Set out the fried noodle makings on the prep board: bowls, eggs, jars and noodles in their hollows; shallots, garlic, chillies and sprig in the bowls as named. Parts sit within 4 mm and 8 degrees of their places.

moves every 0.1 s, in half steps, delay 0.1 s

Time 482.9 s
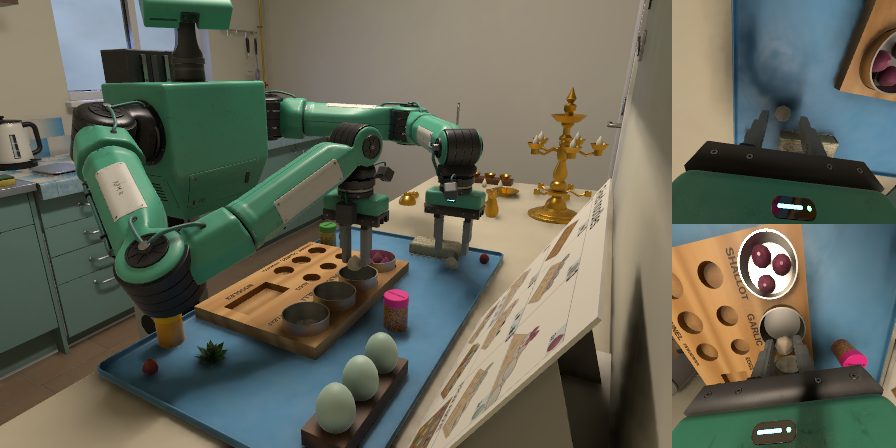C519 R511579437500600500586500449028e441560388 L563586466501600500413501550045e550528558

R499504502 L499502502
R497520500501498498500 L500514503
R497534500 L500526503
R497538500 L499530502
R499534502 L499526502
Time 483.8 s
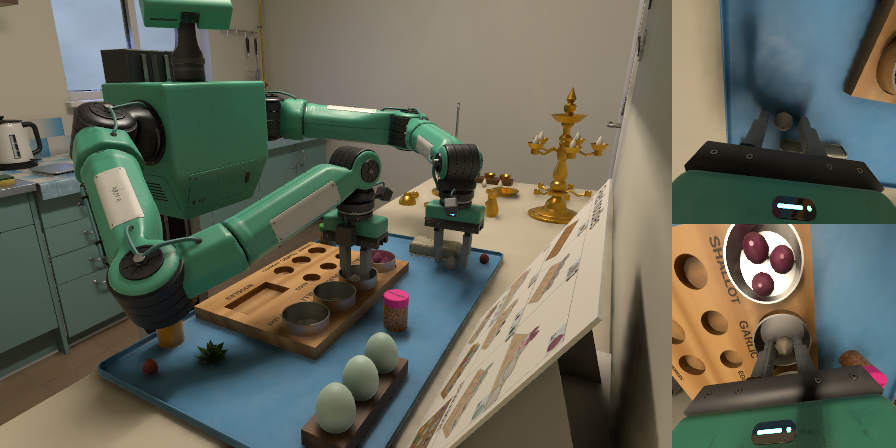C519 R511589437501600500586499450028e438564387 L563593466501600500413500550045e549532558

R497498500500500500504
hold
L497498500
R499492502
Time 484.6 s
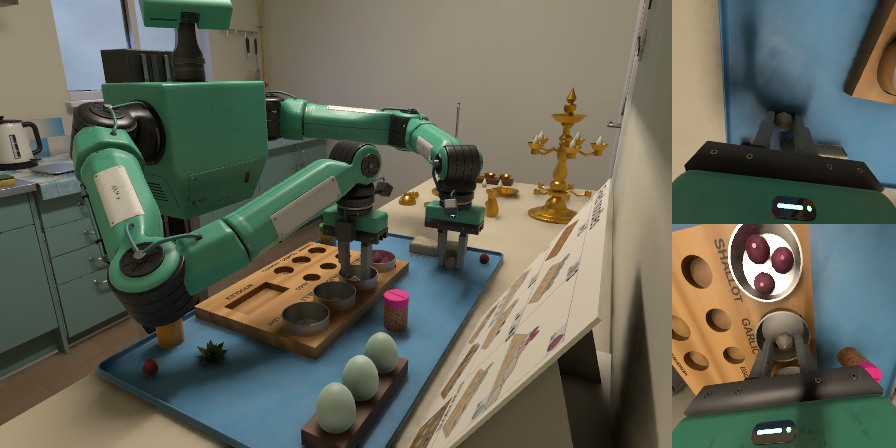C519 R511586437501600500586500450032e439562387 L563594466501600500413500550028e549532558

R475476480 L497480500
R457492464500500500534 L488460496
R438500445 L466436485
R427498434 L442428475
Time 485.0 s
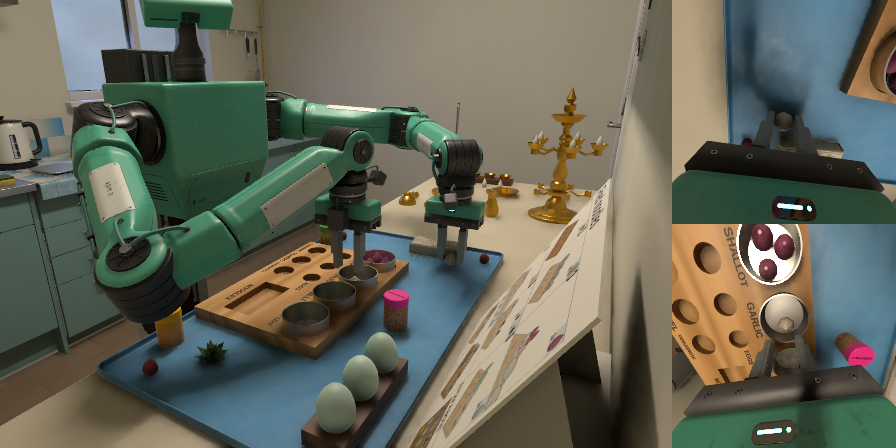C519 R506581433501600500586500450033e435560383 L562590466500600500413500550028e549530558

R419498431 L419446466
R421500432 L408472460
R423500432 L403490460
R424498430 L403498460
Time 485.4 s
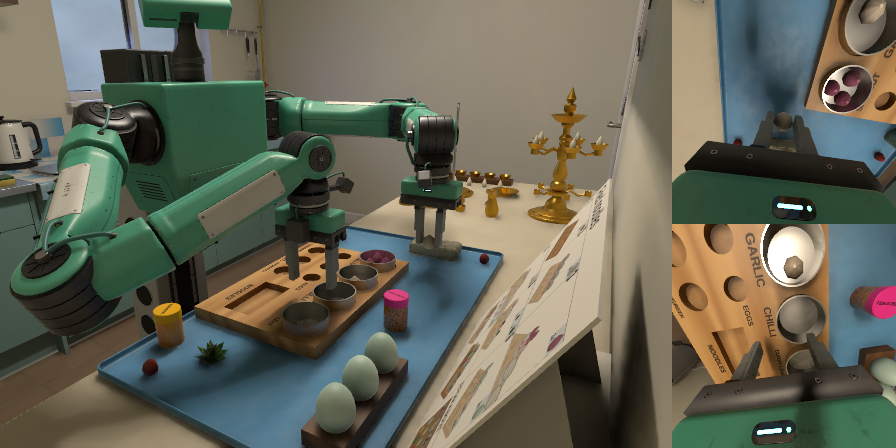C519 R490581418501600500587499450066e414558374 L547578458501600500413501550028e548525551

R422498431 L402498458
R421498432 L405500461
R421498432 L408504463
R424502435 L422506468
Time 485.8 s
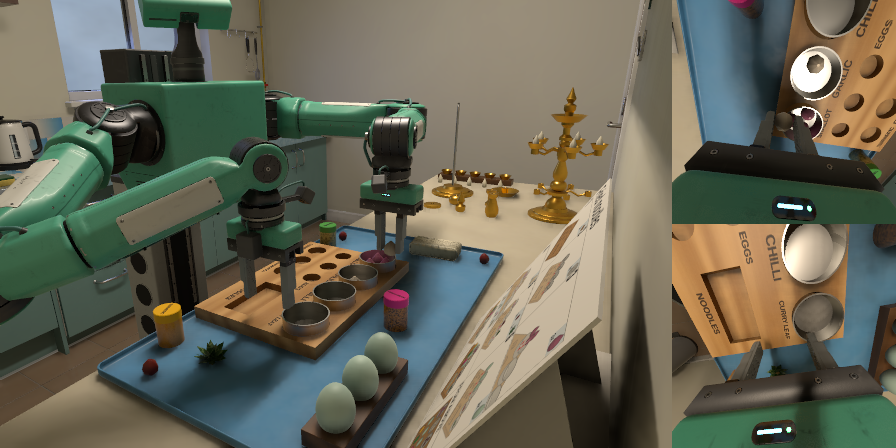C519 R473581402501600500587499450066e391552368 L526578448501600500413500550028e545525539

R429514438 L448506480
R440522449 L474506491
R465522470 L493504500
R483518485
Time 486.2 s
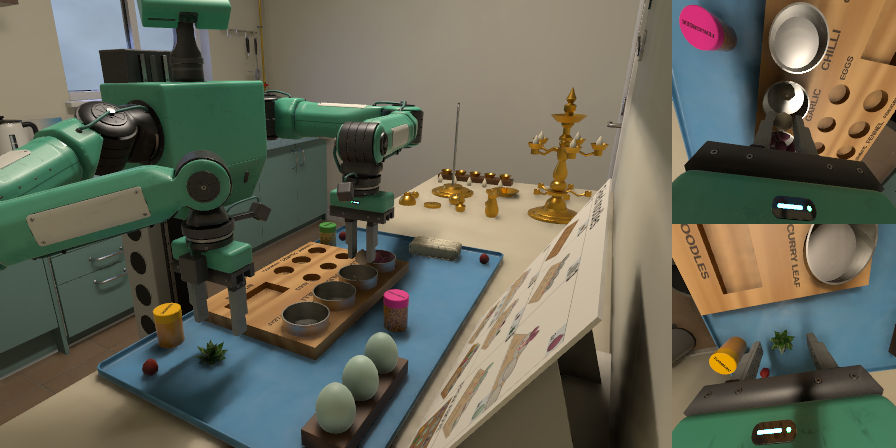C519 R458584388501600501587499450066e369544368 L514580443501600500413500550028e542527532

R494510495
hold
hold
hold
hold
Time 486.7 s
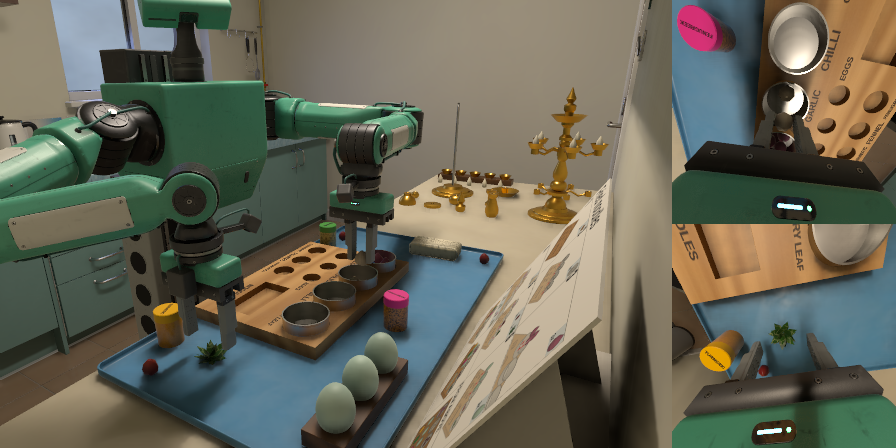C519 R456586386501600500587499450066e365543369 L514580443500600500413500550028e542527532

R499502504 L499504502
R498508503 L497518500
R498514503499502502500 L497532500
R498518503 L499538502
R498516503 L500532503
